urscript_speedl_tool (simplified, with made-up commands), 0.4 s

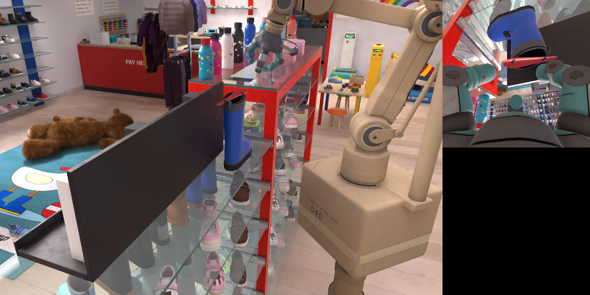R 132 248 1228, -27 95 17, -92 -20 -33, 60, tips 0 -41 115, 35 20 114, -35 20 114. Camera 1879, 0 41 91, 100 0 0

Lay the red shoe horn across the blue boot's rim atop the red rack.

speedl(in_tool([0.008, -0.008, -0.019, -0.05, -0.01, 0.04]), a=5)
rq_move(139)
set_thumb([0.000, 0.000, 0.000])
set_index([0.000, 0.000, 0.000])
set_middle([0.000, 0.000, 0.000])
